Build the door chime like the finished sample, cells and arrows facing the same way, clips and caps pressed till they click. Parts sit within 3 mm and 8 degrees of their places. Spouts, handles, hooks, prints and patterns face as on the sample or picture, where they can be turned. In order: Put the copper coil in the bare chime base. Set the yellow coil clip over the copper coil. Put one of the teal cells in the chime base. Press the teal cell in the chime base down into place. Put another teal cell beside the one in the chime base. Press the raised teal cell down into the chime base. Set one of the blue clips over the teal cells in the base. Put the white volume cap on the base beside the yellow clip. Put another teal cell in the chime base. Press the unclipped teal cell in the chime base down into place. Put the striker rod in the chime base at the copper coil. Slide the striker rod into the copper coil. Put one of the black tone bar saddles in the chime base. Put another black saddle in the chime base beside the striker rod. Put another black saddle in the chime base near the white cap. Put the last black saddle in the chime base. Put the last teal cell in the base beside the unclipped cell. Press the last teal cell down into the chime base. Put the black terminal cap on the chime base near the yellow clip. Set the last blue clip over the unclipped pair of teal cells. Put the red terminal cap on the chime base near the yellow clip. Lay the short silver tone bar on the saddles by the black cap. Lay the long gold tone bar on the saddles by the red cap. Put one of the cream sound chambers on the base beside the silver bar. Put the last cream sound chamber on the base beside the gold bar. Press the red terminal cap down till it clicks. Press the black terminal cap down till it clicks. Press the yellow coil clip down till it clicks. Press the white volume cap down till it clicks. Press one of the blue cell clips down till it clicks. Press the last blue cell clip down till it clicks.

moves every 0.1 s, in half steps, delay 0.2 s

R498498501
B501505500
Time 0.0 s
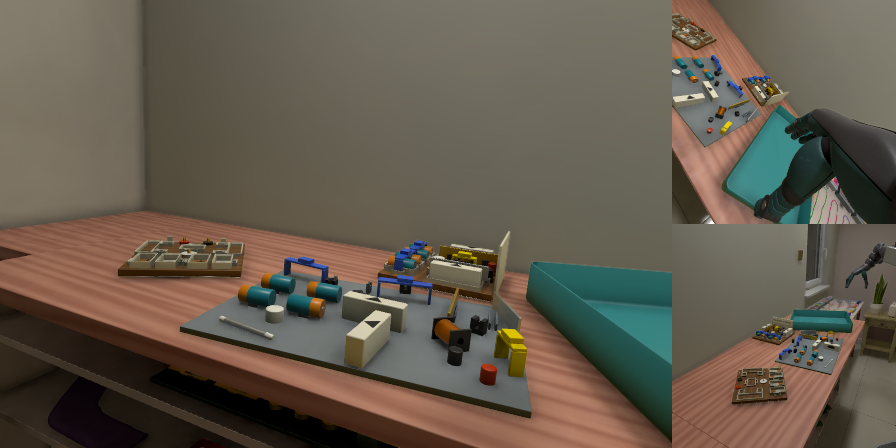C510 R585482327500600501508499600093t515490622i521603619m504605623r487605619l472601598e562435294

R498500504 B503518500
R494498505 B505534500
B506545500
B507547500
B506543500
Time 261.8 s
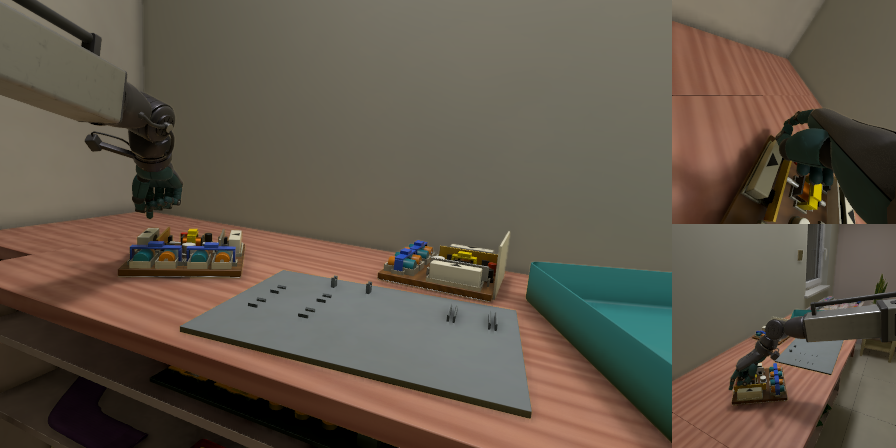C510 R413542460495600500483500599000t533579595i529610615m505529576r492526570l481529565e420487410

R550494500471506488500
R564496501463508487500
R567500501460508487500
R551500501470506489500
R527498501484504493500
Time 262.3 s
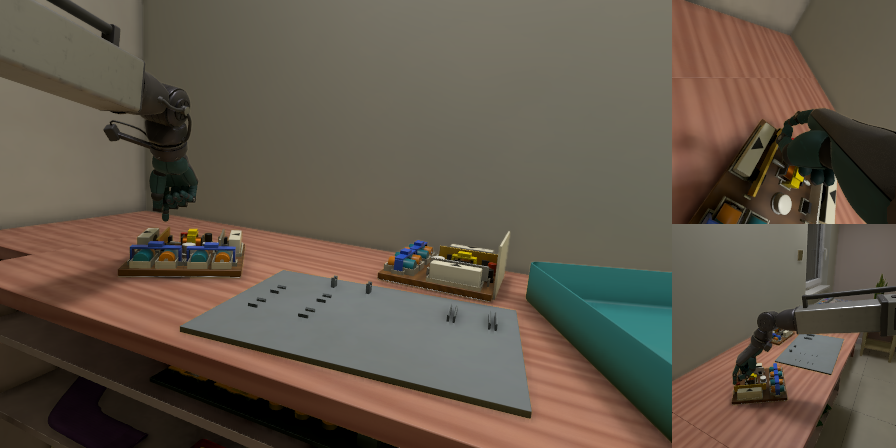C510 R423540459502598480488520597000t533578594i529610615m505529574r492526569l481529564e424481419

R510498499
R503500500
hold
hold
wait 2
R500502500
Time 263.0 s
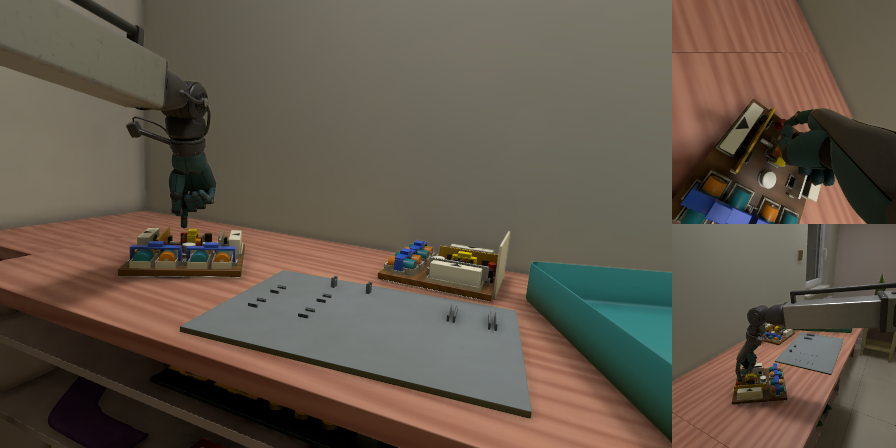C510 R430540459506594466492535593000t533578594i529610615m505529574r492526569l481529564e428480426

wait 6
R500502500
R500506500
R500508500497500500500
R500510500
R500510503500500500500
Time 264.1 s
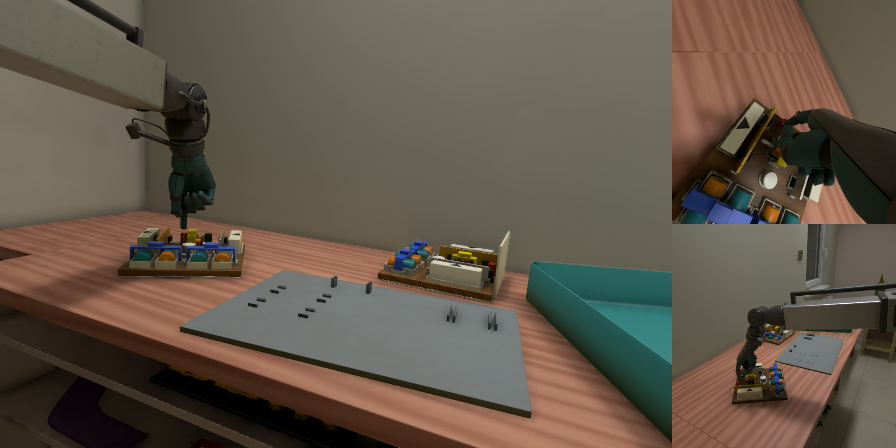C510 R430541459506594466492535593000t533578594i529610615m505529574r492526569l481529564e428480426

R501510502
R500512500
R500514500
R500520500
R502524499
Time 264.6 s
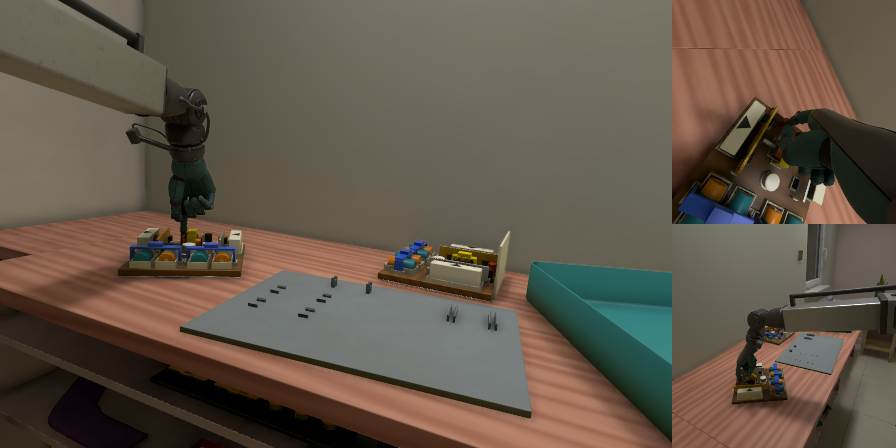C510 R430543459506594466492535593000t533578594i529610615m505529574r492526569l481529564e428482427

R502528499i500501500
R502532499i500502500
R502532499
R502534499
hold
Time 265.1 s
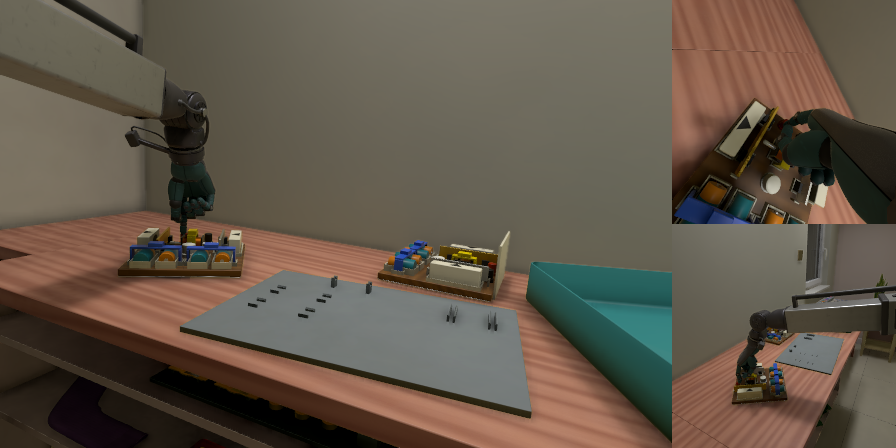C510 R430544459505595470492531595000t533578594i529608616m505529574r492526569l481529564e428484425

Ri500504499
Ri500505498
hold
R502530499i500504498
R502524499i501507497
R502514499
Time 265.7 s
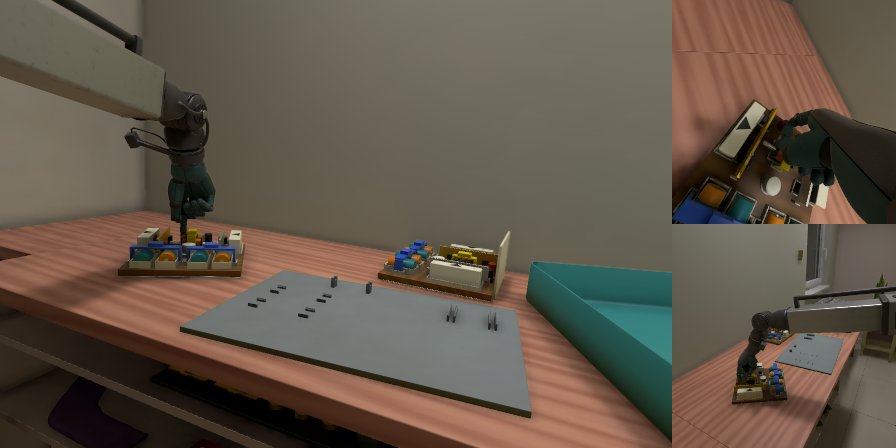C510 R430544459505596472492528596000t533578594i529607617m505529574r492526569l481529564e429484424

R502502499
R500492500i500507497
R500486500i500507497
R503482500493502498500i500502499
R515484503496508498500i500497501
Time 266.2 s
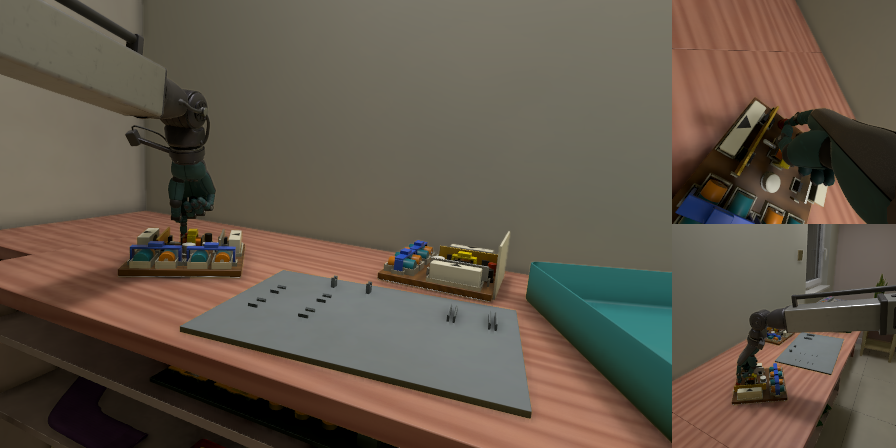C510 R430543459506594468492533594000t533578594i529612615m505529574r492526569l481529564e428483425

R526488506497514500500i500496502
R538494507500520500500i500497501
R542500506500522500500i500498501
R532502504500516500500
R517502504500508500500
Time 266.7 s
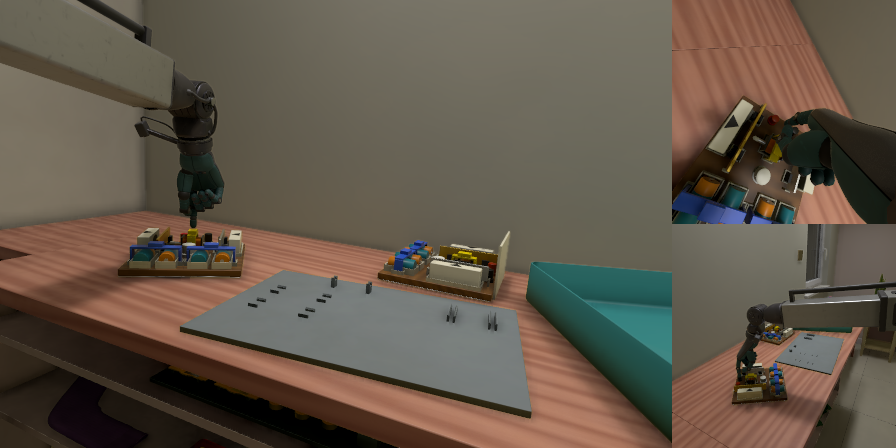C510 R435540460503594465501535594000t533578594i529611615m505529574r492526569l481529564e431479427

R506502500
hold
R500502500
hold
hold
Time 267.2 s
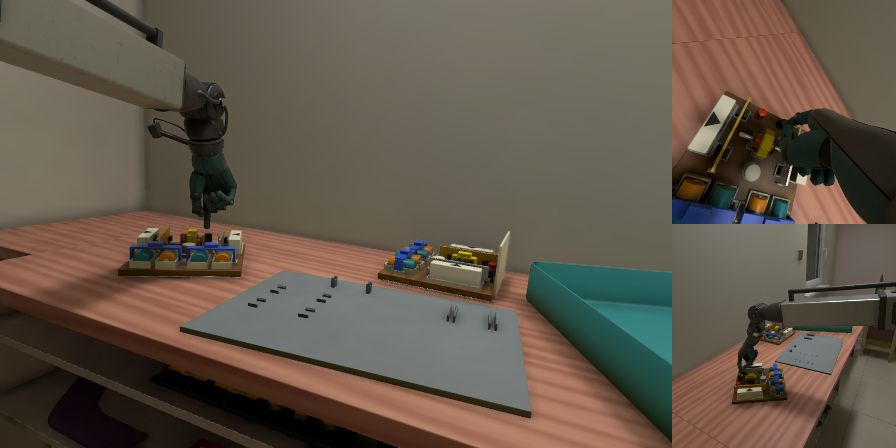C510 R439540460500593464508535593000t533578594i529610616m505529574r492526569l481529564e435480428

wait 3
R501502502
R501506502
R500510500
R500512500
R500510500
R501510502
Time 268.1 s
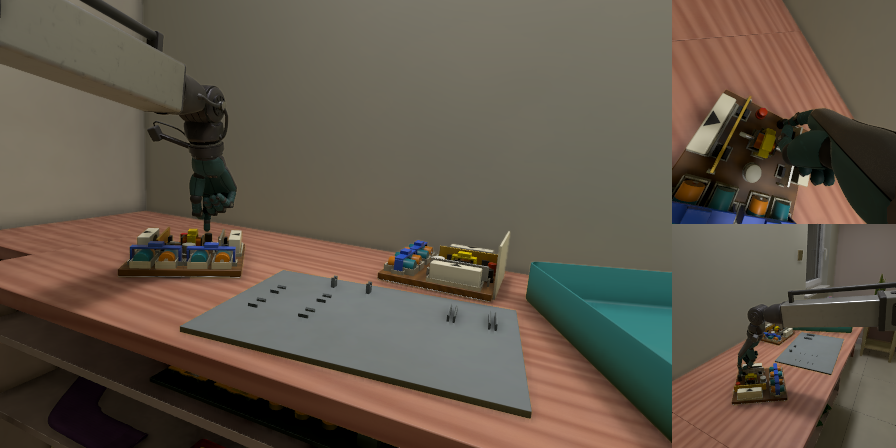C510 R439542460500593464508535593000t533578594i529610616m505529574r492526569l481529564e435481428

R501512502
R502514499
R502520499
R501524502i500501499
R500528500
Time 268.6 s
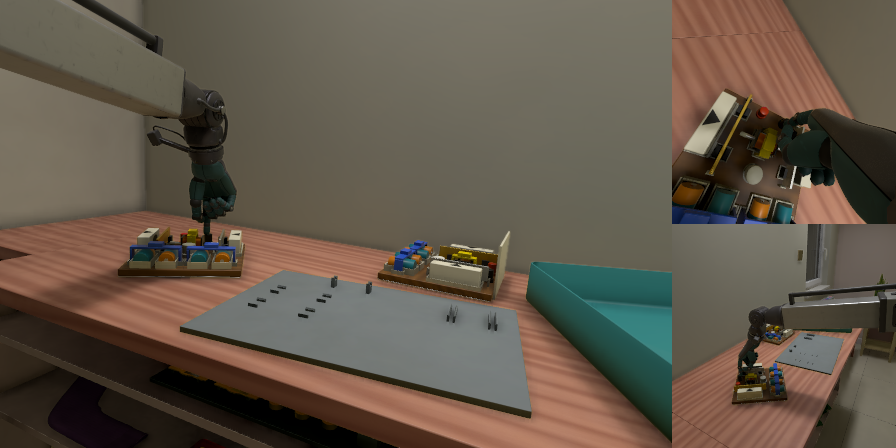C510 R439543460500594466508534594000t533578594i529609616m505529574r492526569l481529564e435483428

R500532500i500503499
R502532499i500501500
R502532499
Ri500504499
hold
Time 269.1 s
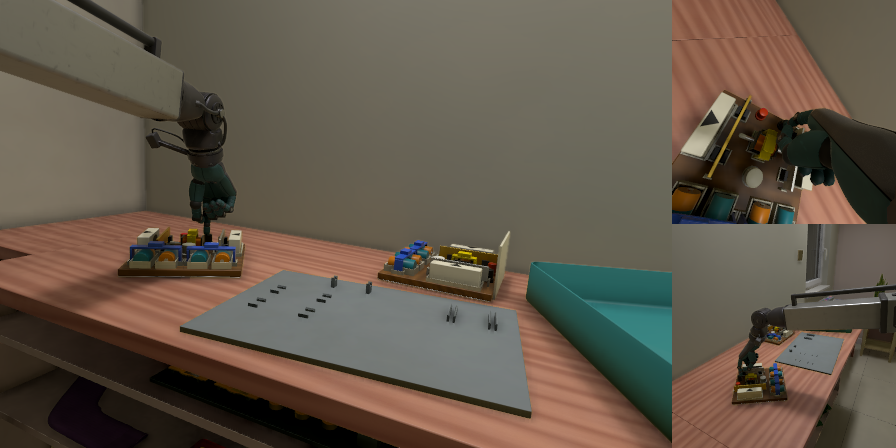C510 R439544461500595470508530595000t533578594i529607617m505529574r492526569l481529564e435484426

R500532497i500506498
hold
R502530499i500505498
R500524500
R500514500i500505497
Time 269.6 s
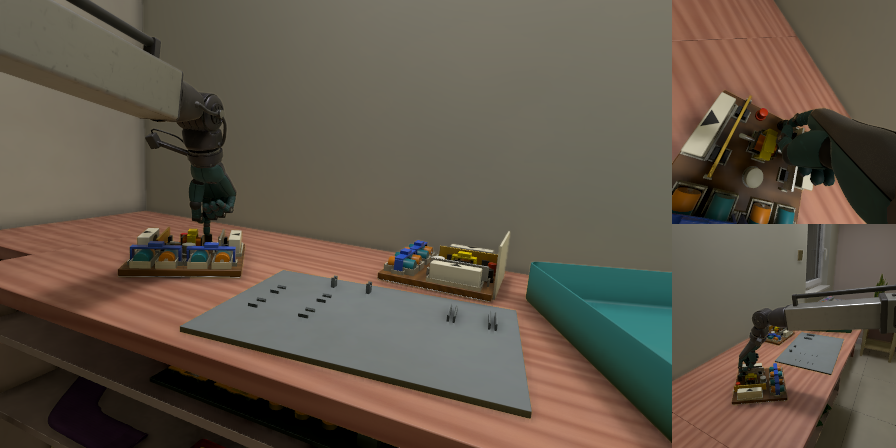C510 R439544461499596471508529595000t533578594i529607617m505529574r492526569l481529564e435484426

R500502500i500506497
R502492499487502498500i500507497
R501484502i500506497
R500478500494500500500i500502499
R498470489i500497501
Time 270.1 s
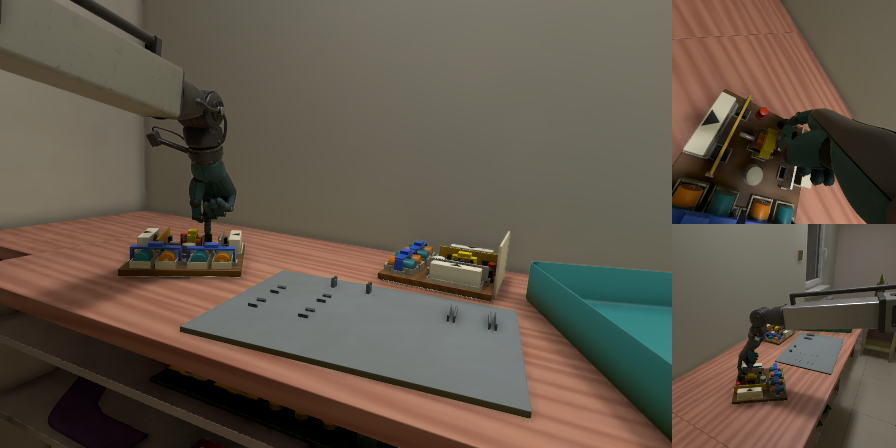C510 R439543460500594467509533594000t533578594i529612615m505529574r492526569l481529564e435483427

R494466474i500496502
R487476454
R483490441
R486498449
R491500468
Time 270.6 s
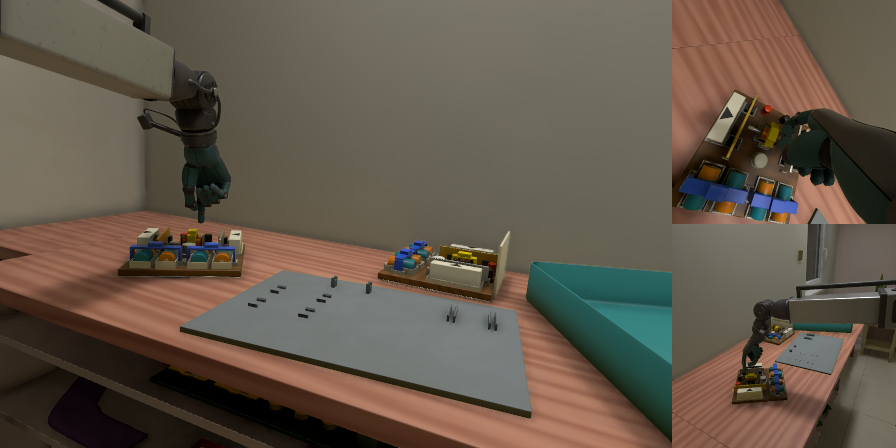C510 R437536453500594465509535593000t533578594i529610615m505529574r492526569l481529564e433476422

R497500487
hold
hold
hold
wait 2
R501504502
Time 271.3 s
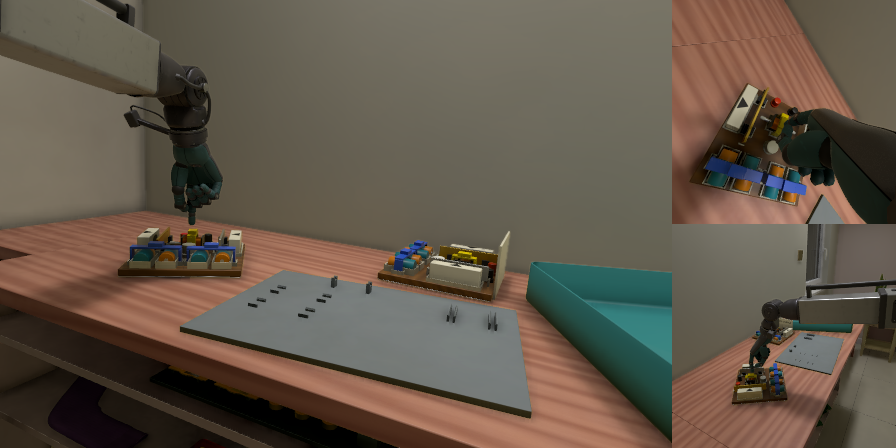C510 R436536447500594465509535593000t533578594i529610616m505529574r492526569l481529564e431476414

R501508502
R500510500
R500512500
R500512500
R500512500
R500512500
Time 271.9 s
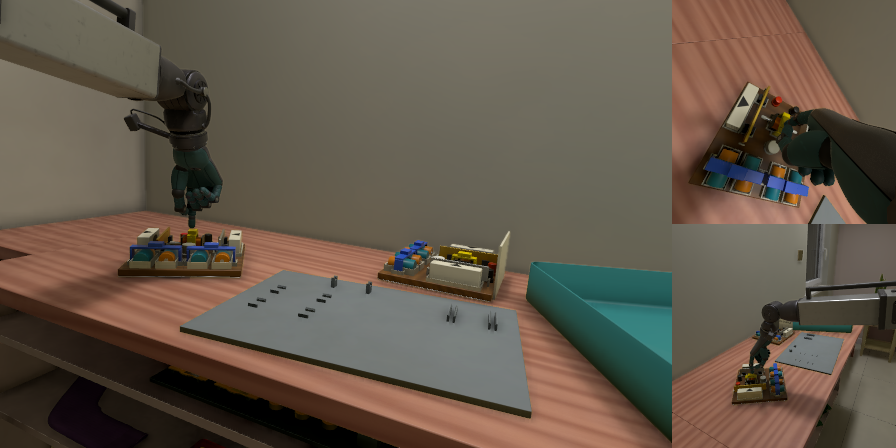C510 R435537447500594465509535593000t533578594i529610616m505529574r492526569l481529564e431477414

R500514500
R501520502497500500500
R501524502
R500528500
R502532499i501500500
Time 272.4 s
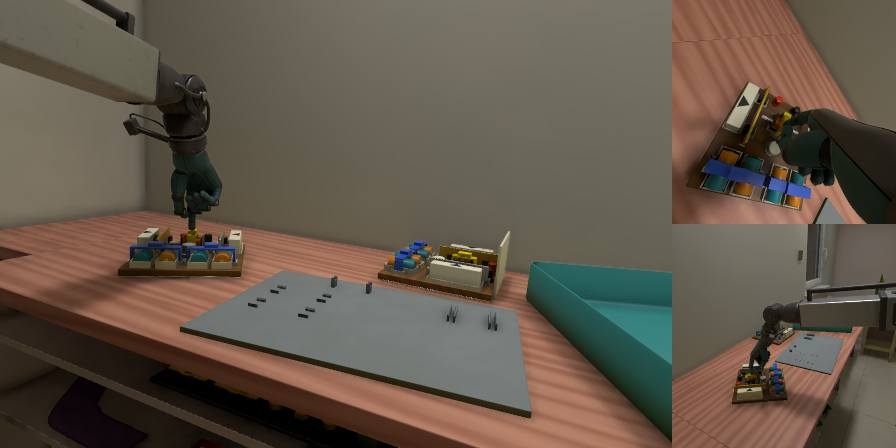C510 R435539447500594467509533594000t533578594i529611615m505529574r492526569l481529564e431479414

R502534499
hold
hold
hold
R499522498
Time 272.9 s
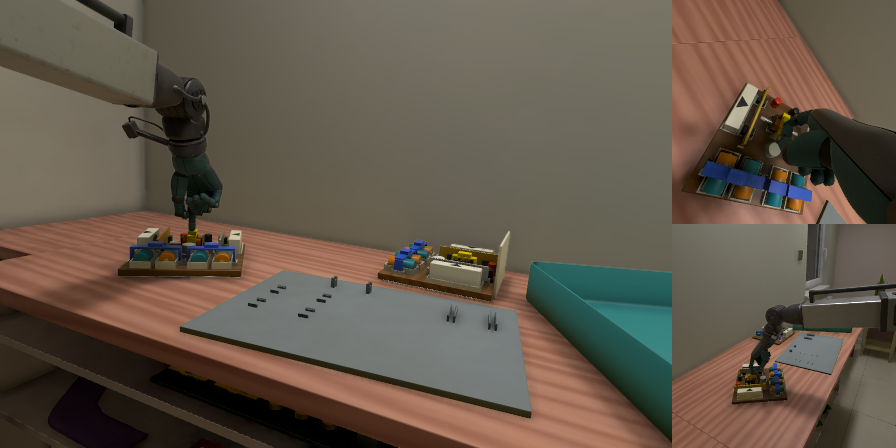C510 R436540447500596471509529595000t533578594i529608616m505529574r492526569l481529564e431480412

R499514498i501503499
R500502500
R500492500i501503499
R500484500i501503499
R502480496
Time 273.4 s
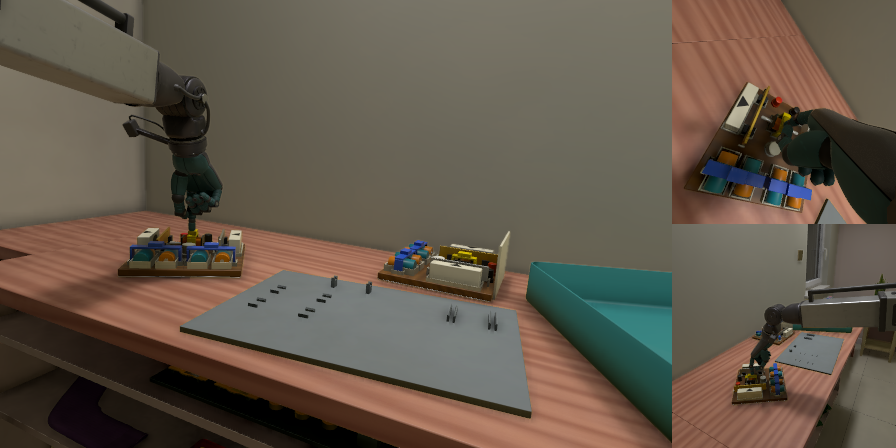C510 R435539447500595469509531595000t533578594i528609616m505529574r492526569l481529564e431479413

R504484480i500499500
R507492465
R509506453
R510518447
R507522462
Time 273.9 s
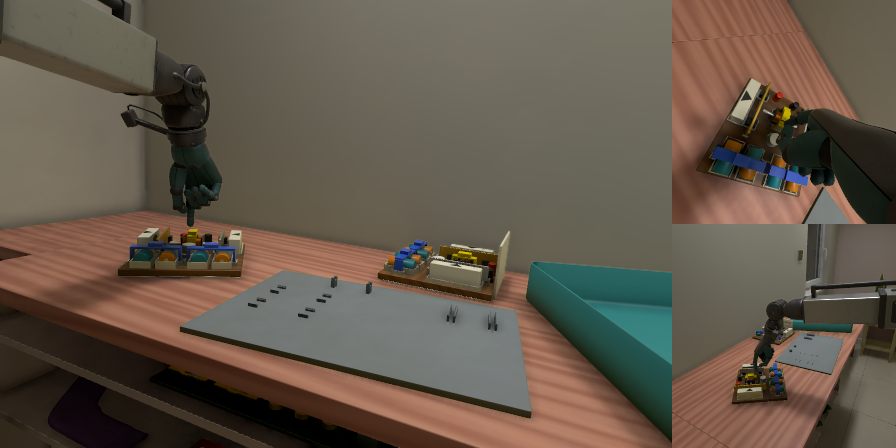C510 R436536442500594465509535593000t533578594i529610615m505529574r492526569l481529564e431476411

R504520483
R502512496
hold
hold
hold
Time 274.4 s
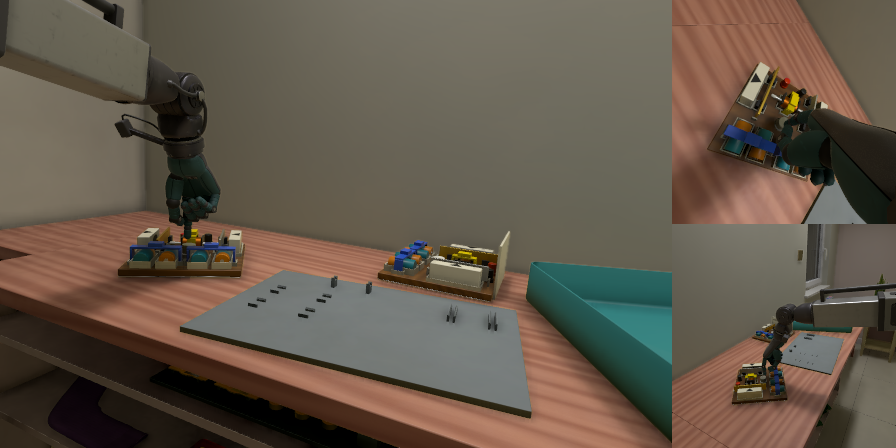C510 R438540435500594465509535593000t533578594i529610615m505529574r492526569l481529564e432479403

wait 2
R501504502
R501506502
R498508501
R498510501
R500512500
R501512502
R501512502
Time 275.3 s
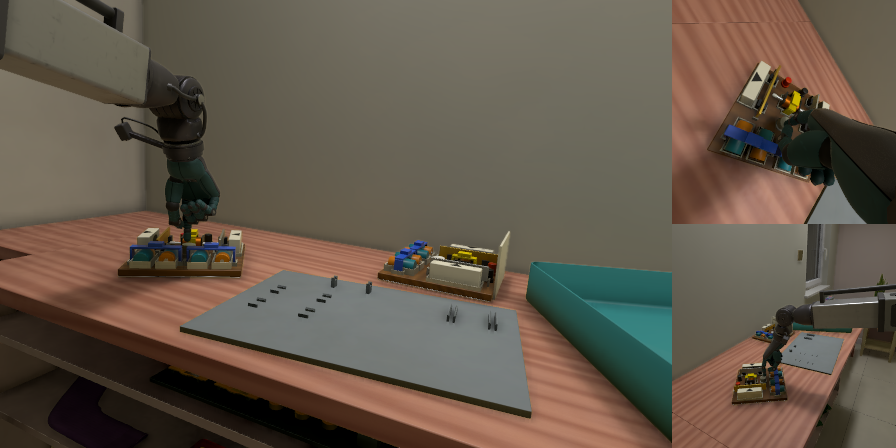C510 R437541435500594465509535593000t533578594i529610615m505529574r492526569l481529564e432480403

R500512500
R502518499i499500500
R500522500
R501526502i500501500
R502528499
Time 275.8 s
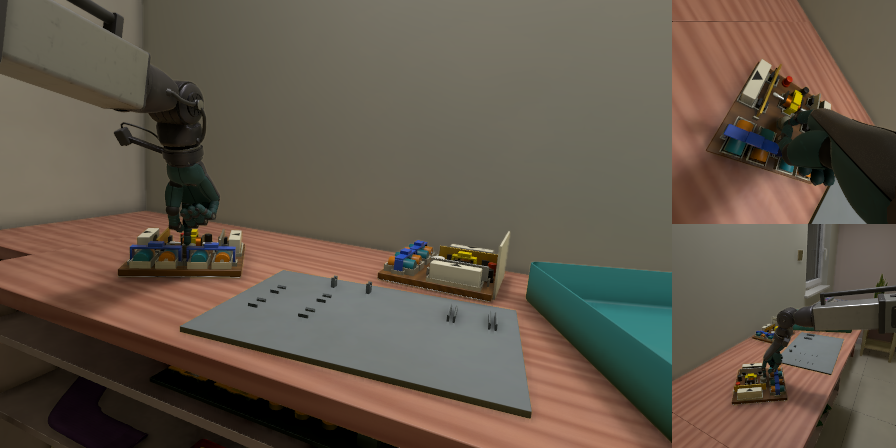C510 R437543435500594467509533594000t533578594i529609616m505529574r492526569l481529564e432482402

R502530499
R500530500
hold
hold
R502520499i500504499
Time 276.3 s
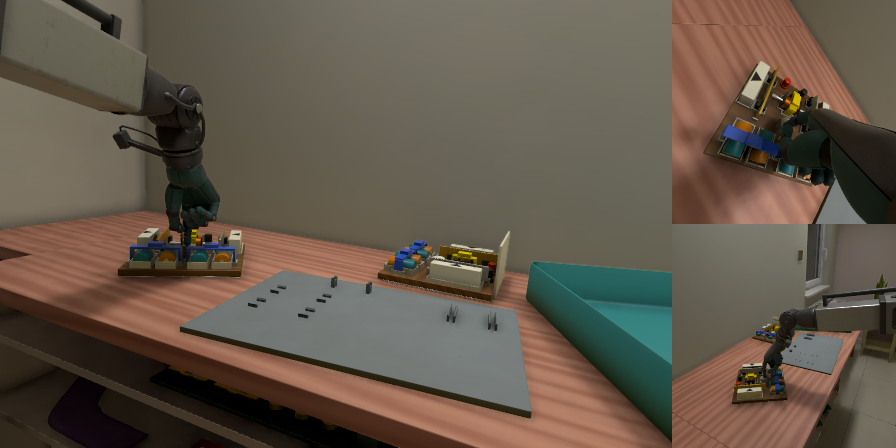C510 R438544435500596471509529595000t533578594i529607617m505529574r492526569l481529564e432484401

R502512499i500505498
R502500499i500506498
R500490500
R500486500i500505498
R502482499i500501499
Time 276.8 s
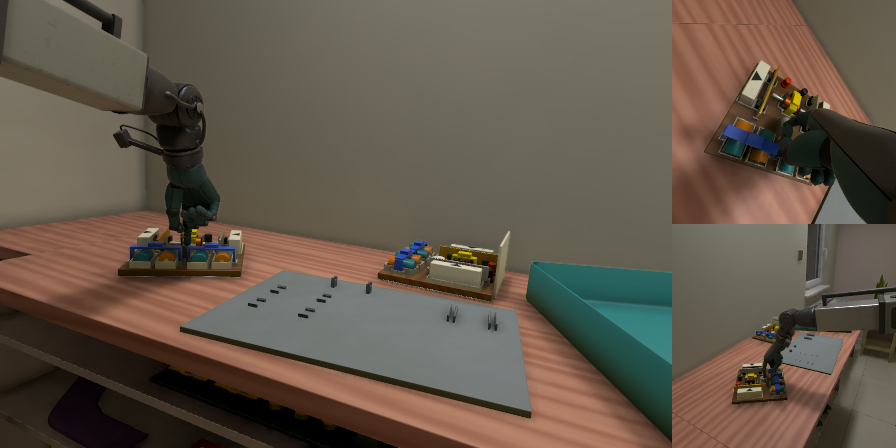C510 R438544435500595469509531595000t533578594i529608617m505529574r492526569l481529564e432483401

R506476495i500498500
R513470491i500497501
R529478478
R544490465
R553496457
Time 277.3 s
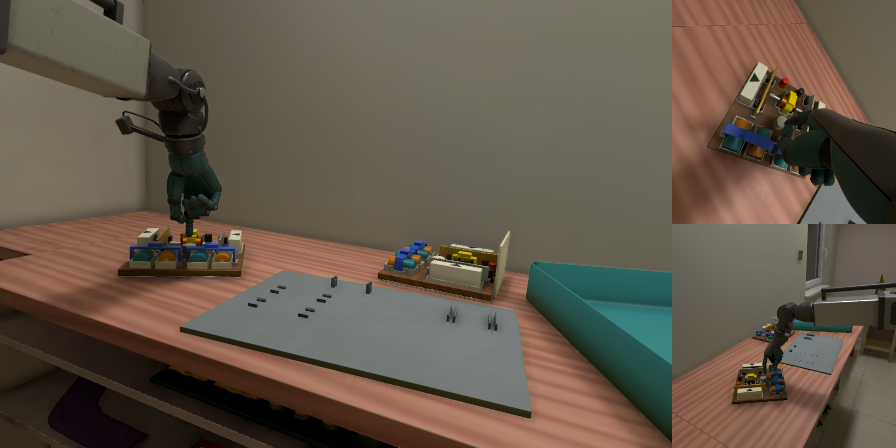C510 R438539434500594465509535593000t533578594i529612615m505529574r492526569l481529564e433477402

R550500460
R535502473
R520502486
R507500496
hold
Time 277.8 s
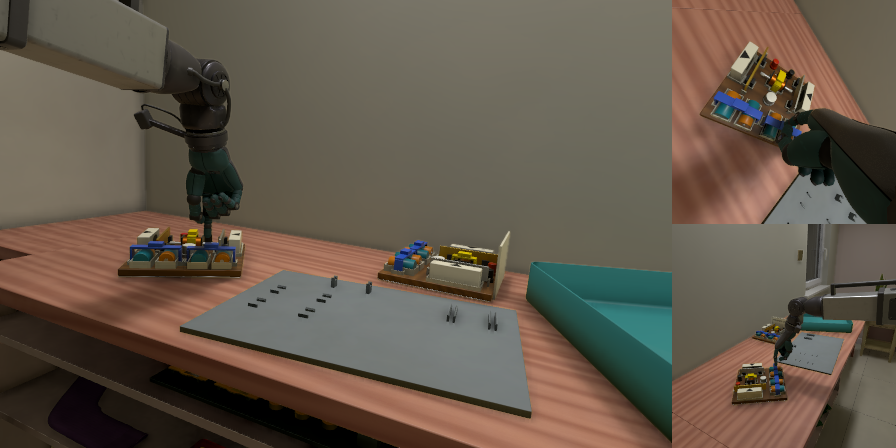C510 R451536424500594465509535593000t533578594i529610616m505529574r492526569l481529564e442476393

hold
hold
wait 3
R500504500
R500506500
R501510502
